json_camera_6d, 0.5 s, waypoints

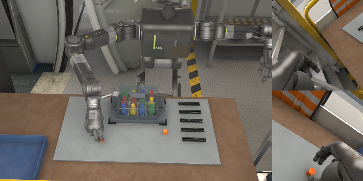R -158 198 1226, 12 72 68, -3 69 -72, 34, tips 16 22 124, 24 71 125, 6 72 125, -10 40 66, -21 39 59. L 591 -65 1266, -1 73 69, 4 -69 73, 20, tips 15 -22 124, 15 -72 126, 7 -43 74, -10 -40 66, -21 -39 59. Base. Camera 1087, 0 -69 -73
{"right": {"position": [-0.158, 0.198, 1.226], "rotation": [0.992, -0.067, -0.107, -0.031, 0.692, -0.721], "gripper": 0.034, "thumb": [0.016, 0.022, 0.124], "index": [0.024, 0.071, 0.125], "middle": [0.006, 0.072, 0.125], "ring": [-0.010, 0.040, 0.066], "little": [-0.021, 0.039, 0.059]}, "left": {"position": [0.591, -0.065, 1.266], "rotation": [-0.999, -0.030, 0.024, 0.038, -0.685, 0.728], "gripper": 0.020, "thumb": [0.015, -0.022, 0.124], "index": [0.015, -0.072, 0.126], "middle": [0.007, -0.043, 0.074], "ring": [-0.010, -0.040, 0.066], "little": [-0.021, -0.039, 0.059]}, "base": [0.000, 0.000, 0.000]}

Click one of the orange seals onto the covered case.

{"right": {"position": [-0.157, 0.208, 1.237], "rotation": [0.992, -0.066, -0.106, -0.032, 0.690, -0.724], "gripper": 0.025, "thumb": [0.015, 0.027, 0.124], "index": [0.024, 0.066, 0.125], "middle": [0.006, 0.067, 0.125], "ring": [-0.010, 0.040, 0.066], "little": [-0.021, 0.039, 0.060]}, "left": {"position": [0.591, -0.065, 1.266], "rotation": [-0.999, -0.030, 0.024, 0.038, -0.684, 0.729], "gripper": 0.020, "thumb": [0.015, -0.022, 0.124], "index": [0.016, -0.072, 0.125], "middle": [0.007, -0.044, 0.074], "ring": [-0.010, -0.040, 0.065], "little": [-0.022, -0.039, 0.059]}, "base": [0.000, 0.000, 0.000]}
